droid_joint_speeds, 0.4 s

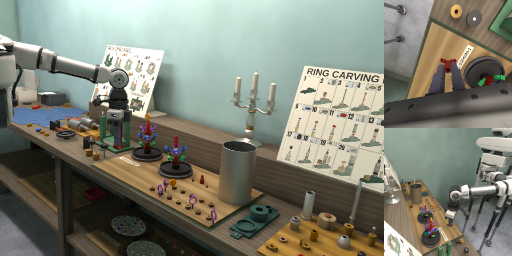R joints -67 104 99 107 78 77 20, 710 118 96, 0 -1 -100, 85 53 -1, 14. Torso joints 679. Camera -34 -705 461, 80 54 -27, 58 -81 7

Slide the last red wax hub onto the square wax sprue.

[0.44, 0.11, -0.12, -0.24, -0.22, 0.11, -0.60, 0.90, 0.000]
